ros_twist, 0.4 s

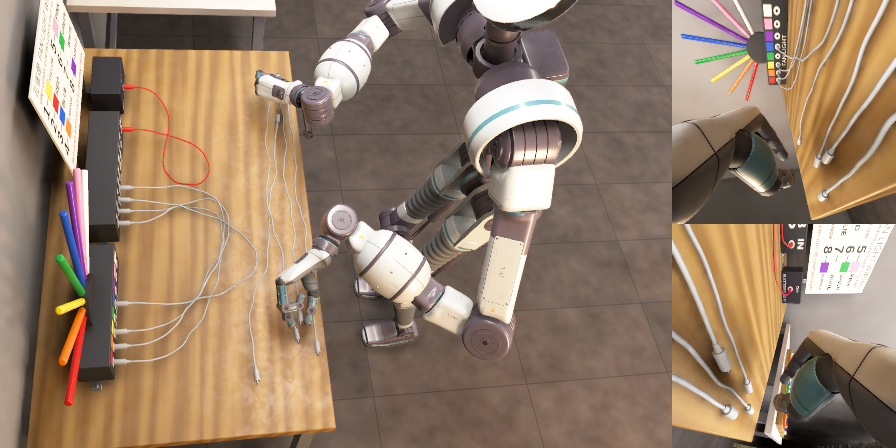R 478 -376 76, -8 -86 -50, 98 -16 12, 8, tips 21 38 153, 24 78 155, 8 55 93. L 472 385 74, -5 86 -50, -98 -14 -13, 8, tips 22 -38 154, 23 -78 155, 9 -54 93. Base. Camera 693 1027 1608, -19 -50 -85, -98 13 15

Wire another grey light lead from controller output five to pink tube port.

right_twist: {linear: {x: 0.011, y: -0.004, z: -0.112}, angular: {x: 0.00, y: 0.01, z: 0.05}}
right_gripper: {position: 0.008}
right_thumb: {thumb_x: 0.000, thumb_y: 0.000, thumb_z: 0.000}
right_index: {index_x: 0.000, index_y: 0.000, index_z: 0.000}
right_middle: {middle_x: 0.000, middle_y: 0.000, middle_z: 0.000}
left_twist: {linear: {x: 0.000, y: 0.000, z: -0.112}, angular: {x: 0.01, y: 0.01, z: -0.14}}
left_gripper: {position: 0.008}
left_thumb: {thumb_x: 0.000, thumb_y: 0.000, thumb_z: 0.000}
left_index: {index_x: 0.000, index_y: 0.000, index_z: 0.000}
left_middle: {middle_x: 0.000, middle_y: 0.000, middle_z: 0.000}
cmd_vel: {linear: {x: 0.000, y: 0.000}, angular: {z: 0.000}}
